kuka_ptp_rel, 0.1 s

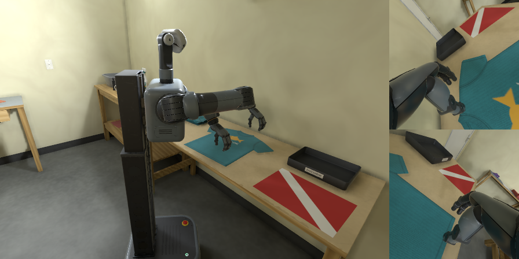R joints 99 10 -94 95 -103 101 -26, 357 84 895, 1 0 -100, 65 -76 1, 60, tips 17 9 124, 27 85 125, 6 85 124, -16 85 121. L joints 34 47 -13 78 74 -76 -40, 652 337 901, 0 0 -100, -64 77 0, 60, tips 17 -9 124, 27 -85 125, 6 -85 125, -16 -86 121. Torso joints 652. Base. Camera 91 -953 1448, 9 91 -40, 100 -9 2

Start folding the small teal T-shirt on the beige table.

R: PTP_REL {A1 -1.56, A2 -1.18, A3 -1.04, A4 -0.99, A5 -1.38, A6 -0.61, A7 0.52}
R: GRIP(60.1)
L: PTP_REL {A1 0.14, A2 -1.03, A3 -0.86, A4 -1.97, A5 -0.44, A6 1.20, A7 -1.47}
L: GRIP(59.9)
SET_torso({t1 2.6})
